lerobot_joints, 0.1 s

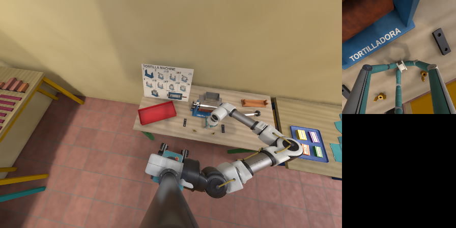R joints 104 56 -119 113 -94 71 20, 435 -226 15, 0 -3 -100, -80 -60 2, 20, tips 0 -13 198, 22 13 200, -11 4 198. Torso joints 319. Base. Camera 83 7 1018, 34 11 -93, 28 -96 -1
{"j1.pos": 104.4, "j2.pos": 56.2, "j3.pos": -119.2, "j4.pos": 113.3, "j5.pos": -93.7, "j6.pos": 70.8, "j7.pos": 19.8, "grip.pos": 11, "thumb_x.pos": 0.0, "thumb_y.pos": -12.9, "thumb_z.pos": 198.1, "index_x.pos": 21.5, "index_y.pos": 12.8, "index_z.pos": 199.9, "middle_x.pos": -10.5, "middle_y.pos": 4.3, "middle_z.pos": 197.5, "t1.pos": 318.6, "forward.pos": 0.0, "left.pos": 0.0, "turn_left.pos": 0.0}

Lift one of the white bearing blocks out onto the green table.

{"j1.pos": 104.4, "j2.pos": 56.3, "j3.pos": -119.2, "j4.pos": 113.2, "j5.pos": -93.7, "j6.pos": 70.7, "j7.pos": 19.7, "grip.pos": 14, "thumb_x.pos": 0.0, "thumb_y.pos": -15.9, "thumb_z.pos": 198.1, "index_x.pos": 22.4, "index_y.pos": 13.4, "index_z.pos": 199.8, "middle_x.pos": -13.1, "middle_y.pos": 6.3, "middle_z.pos": 197.6, "t1.pos": 318.6, "forward.pos": 0.1, "left.pos": -0.1, "turn_left.pos": 0.0}
